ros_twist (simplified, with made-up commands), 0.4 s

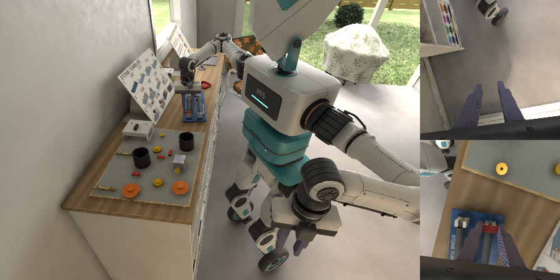R 271 -410 62, 0 0 -100, 93 -38 0, 31. L 339 430 177, 0 0 -100, -82 57 0, 32. Base. Camera 643 587 750, -35 -68 -64, -90 44 2

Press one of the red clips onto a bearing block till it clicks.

right_twist: {linear: {x: -0.001, y: -0.001, z: -0.028}, angular: {x: 0.00, y: 0.00, z: 0.00}}
right_gripper: {position: 0.000}
left_twist: {linear: {x: 0.000, y: 0.000, z: 0.000}, angular: {x: 0.00, y: 0.00, z: 0.00}}
left_gripper: {position: 0.032}
cmd_vel: {linear: {x: 0.000, y: 0.000}, angular: {z: 0.000}}
